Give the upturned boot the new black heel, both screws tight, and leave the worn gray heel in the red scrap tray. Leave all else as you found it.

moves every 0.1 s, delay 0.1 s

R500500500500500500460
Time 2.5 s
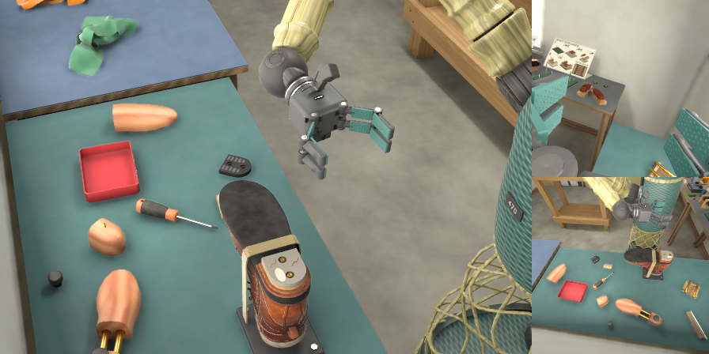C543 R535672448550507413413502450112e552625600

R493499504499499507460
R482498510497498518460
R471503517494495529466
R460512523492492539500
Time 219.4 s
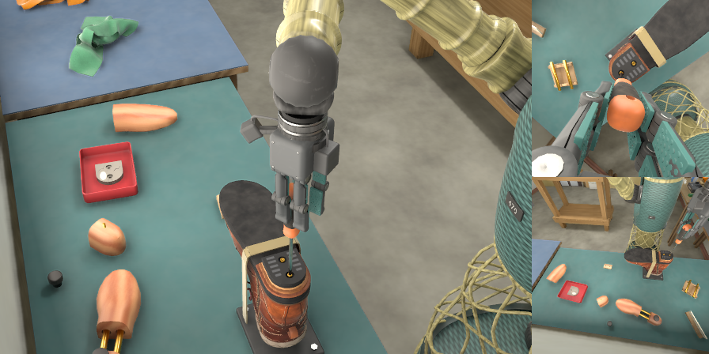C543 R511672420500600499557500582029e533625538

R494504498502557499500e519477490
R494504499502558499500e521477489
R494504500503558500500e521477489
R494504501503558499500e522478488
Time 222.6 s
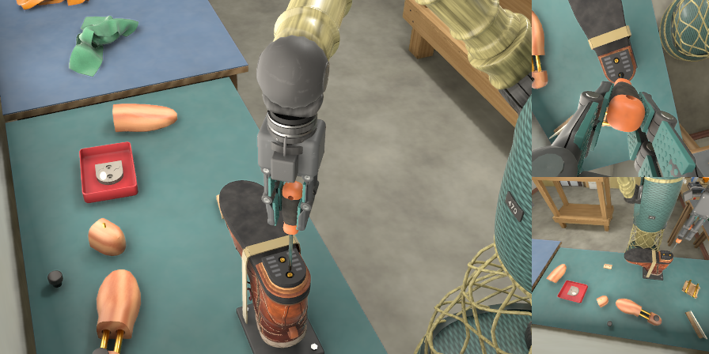C543 R508671419500600501599500485029e542613533

R507500502500442499500e482522507
R506500503500443500500e483522507
R505500504500445500500e484521507
R503500505500446500500e484521506
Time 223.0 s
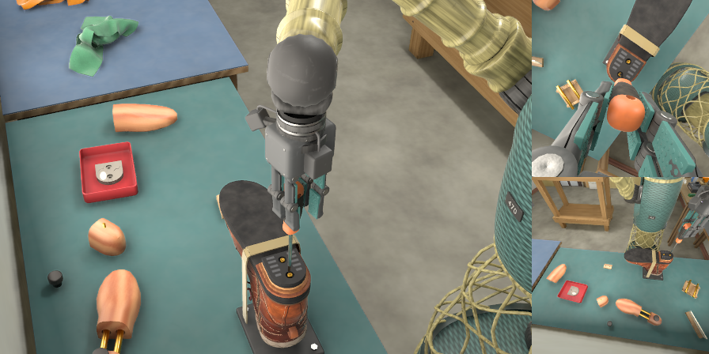C543 R510671420500600501581499558029e534623536

R502500505500445500500e484522506
R501500505500446500500e486522506
R500500505500447500500e487521505
R499500505500448500500e488520504
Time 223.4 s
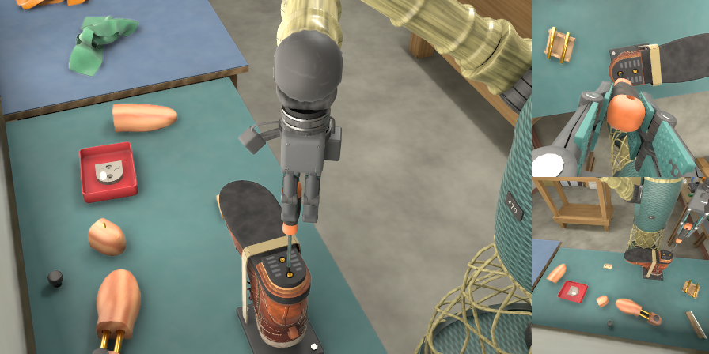C543 R511671422499600501501499600029e527632539

R498500505500448500500e488520503
R497501504500451500500e489520502
R498504502500470500500
R500508500500494500500
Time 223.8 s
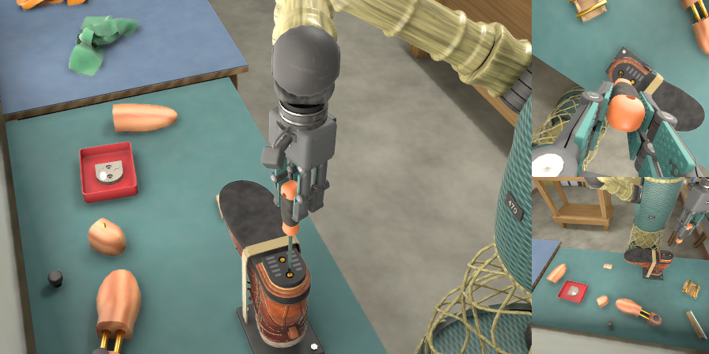C543 R510671424499600500430499572029e522641541

R502505498500521500500
R503503496501541500500e508486498
R503503495501550500500e510483496
R502504494501552500500e511481496
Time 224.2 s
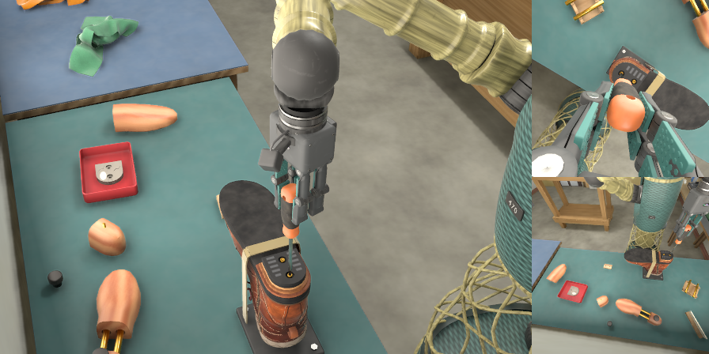C543 R511673424499600500449500586029e523639541

R501504494501553500500e512480495
R499504494501554500500e513479494
R498504494501555500500e514479493
R497504495502555500500e515479492
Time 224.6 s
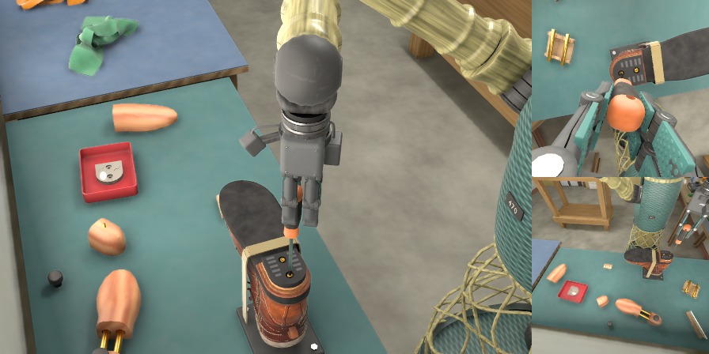C543 R511673421500600500525500597029e528631539

R496504495502555500500e516478491
R494504496502557500500e517478491
R494504498502558500500e518478491
R494504499502558500500e520477491
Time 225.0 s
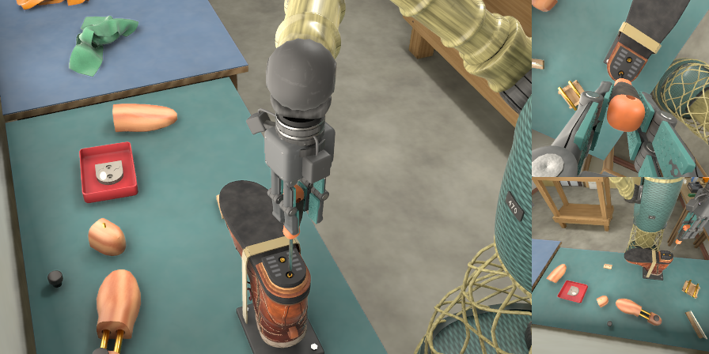C543 R510673419500600500589500545029e535622536

R494504500502557500500e521477490
R494504501503557499500e521478490
R494504503502558499500e522478490
R495504504502558499500e524477489
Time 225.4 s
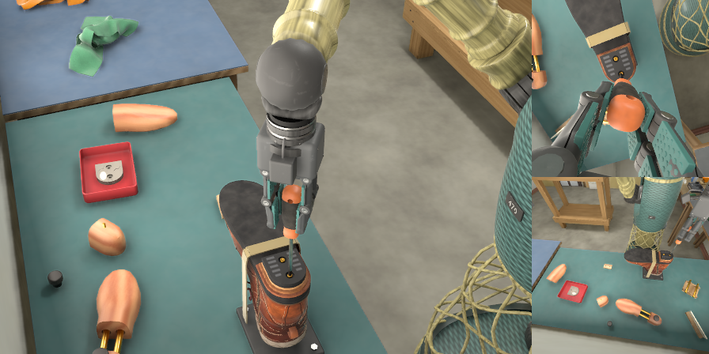C543 R507673419501600499592499461029e543612533

R501500499500493500500e497503500
hold
hold
hold
